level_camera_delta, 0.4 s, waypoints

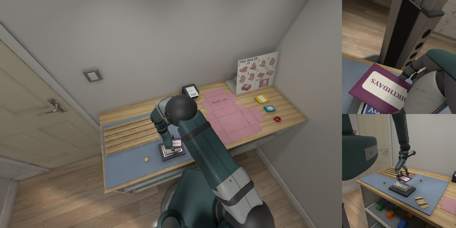R 14 844 313, 33 93 16, 7 15 -99, 42, tips 16 8 124, 15 87 125, 6 44 72. Base. Head 26 57. Camera 955, 0 84 54, 100 0 0

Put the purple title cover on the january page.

R491524491481477506497t500502500i500498500m500500500 B500500500 E499500
